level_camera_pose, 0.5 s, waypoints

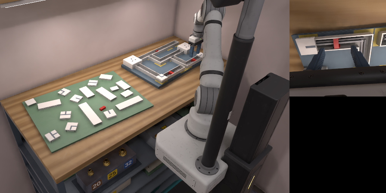R 342 780 1471, 0 100 0, -70 0 -71, 60. Base. Camera 1744, 2 61 79, 100 -4 0
R585695618500600500430500429060 B500500500

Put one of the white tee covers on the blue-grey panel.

R551695586500600499429500430060
